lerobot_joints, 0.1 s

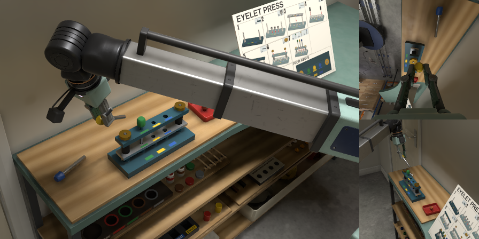R joints -38 98 163 163 -17 -105 -70, 684 406 203, 7 -31 -95, 97 24 0, 21. Torso joints 641. Camera 59 795 842, 53 -54 -66, -67 -74 7
{"j1.pos": -37.6, "j2.pos": 97.9, "j3.pos": 163.3, "j4.pos": 163.3, "j5.pos": -17.3, "j6.pos": -105.0, "j7.pos": -69.6, "grip.pos": 21, "t1.pos": 641.2}

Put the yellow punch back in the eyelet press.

{"j1.pos": -32.4, "j2.pos": 100.5, "j3.pos": 146.9, "j4.pos": 146.9, "j5.pos": -5.6, "j6.pos": -102.2, "j7.pos": -72.0, "grip.pos": 11, "t1.pos": 641.2}
